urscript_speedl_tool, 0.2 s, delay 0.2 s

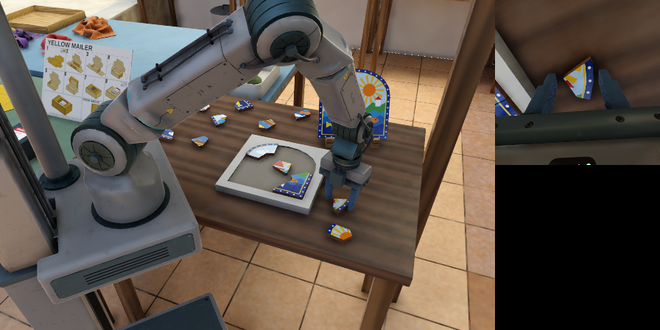R 212 669 699, 0 100 0, 77 0 -64, 53. Base. Camera 690, -2 62 79, 100 3 0

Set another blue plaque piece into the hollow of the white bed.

speedl(in_tool([0.001, 0.000, -0.008, 0.00, 0.00, 0.00]), a=5)
rq_move(195)
set_base([0.000, 0.000, 0.00])
